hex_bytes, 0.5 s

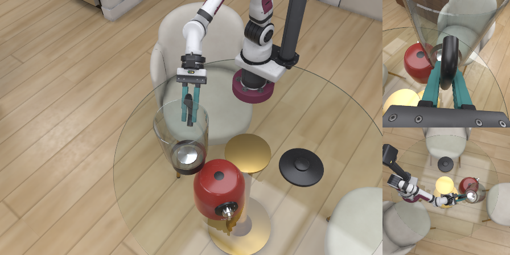R -58 741 587, -12 66 -74, -99 1 16, 18. Camera 1030, -6 80 60, 100 7 0

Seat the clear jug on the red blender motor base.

8E14E38B3A3D80C635FFF
